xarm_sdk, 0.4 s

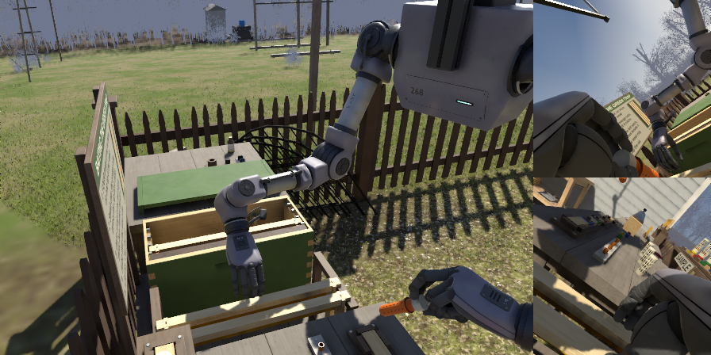R 541 -138 88, 7 19 -98, 32 92 21, 36, tips 15 21 125, 23 72 126, 5 72 125, -13 72 121, -34 73 109. L 457 245 294, 21 -69 -69, -7 70 -71, 16, tips 15 -31 124, 22 -60 124, 5 -63 125, -12 -43 56, -28 -40 51. Base. Camera 956 468 783, -53 -70 -47, -80 61 -1
right.set_servo_cartesian([540.9, -137.9, 87.6, 168.2, -0.1, 160.7])
right.set_gripper_position(317)
right.move_thumb(15.2, 21.4, 124.5)
right.move_index(22.8, 72.4, 125.6)
right.move_middle(5.0, 72.1, 125.3)
right.move_ring(-13.0, 72.1, 121.3)
right.move_little(-33.6, 73.2, 109.4)
left.set_servo_cartesian([457.2, 244.6, 293.7, -134.1, 5.6, -168.3])
left.set_gripper_position(138)
left.move_thumb(15.0, -31.1, 124.1)
left.move_index(21.6, -60.2, 124.3)
left.move_middle(5.0, -63.3, 124.9)
left.move_ring(-11.8, -42.8, 55.6)
left.move_little(-27.8, -40.4, 50.7)
base.move(0.0, 0.0, 0.0)

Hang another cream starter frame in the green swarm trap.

right.set_servo_cartesian([539.5, -135.3, 54.3, 168.2, -0.1, 160.7])
right.set_gripper_position(318)
right.move_thumb(15.5, 21.8, 124.5)
right.move_index(22.7, 71.3, 125.6)
right.move_middle(5.0, 71.8, 125.3)
right.move_ring(-12.9, 72.0, 121.3)
right.move_little(-33.2, 72.8, 109.4)
left.set_gripper_position(5)
left.move_thumb(19.9, -66.1, 108.1)
left.move_index(20.6, -40.9, 115.2)
left.move_middle(5.0, -46.8, 116.8)
left.move_ring(-11.6, -42.2, 56.1)
left.move_little(-27.4, -39.6, 51.4)
base.move(-0.1, -0.2, 0.0)
